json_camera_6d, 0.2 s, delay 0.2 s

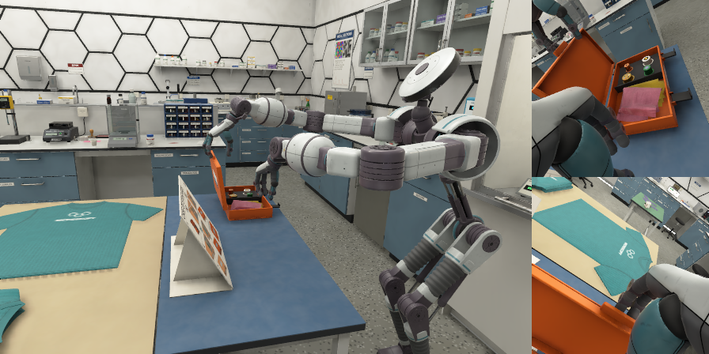R -226 -115 1668, 1 95 30, -97 8 -23, 69, tips 21 14 153, 34 103 155, 9 104 154. L 3 72 1453, -3 96 28, 62 24 -75, 30, tips 22 -32 153, 33 -83 155, 9 -83 155. Base. Camera 1445, 3 -96 -28
{"right": {"position": [-0.226, -0.115, 1.668], "rotation": [0.241, 0.290, -0.926, -0.971, 0.083, -0.226], "gripper": 0.069, "thumb": [0.021, 0.014, 0.153], "index": [0.034, 0.103, 0.155], "middle": [0.009, 0.104, 0.154]}, "left": {"position": [0.003, 0.072, 1.453], "rotation": [0.782, -0.151, 0.605, 0.623, 0.238, -0.745], "gripper": 0.030, "thumb": [0.022, -0.032, 0.153], "index": [0.033, -0.083, 0.155], "middle": [0.009, -0.083, 0.155]}, "base": [0.000, 0.000, 0.000]}

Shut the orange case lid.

{"right": {"position": [-0.158, -0.111, 1.686], "rotation": [0.245, 0.280, -0.928, -0.930, -0.201, -0.306], "gripper": 0.106, "thumb": [0.022, -0.003, 0.153], "index": [0.033, 0.125, 0.154], "middle": [0.008, 0.125, 0.154]}, "left": {"position": [0.003, 0.072, 1.453], "rotation": [0.782, -0.151, 0.605, 0.623, 0.238, -0.745], "gripper": 0.031, "thumb": [0.022, -0.032, 0.153], "index": [0.033, -0.083, 0.154], "middle": [0.009, -0.083, 0.154]}, "base": [0.000, 0.000, 0.000]}
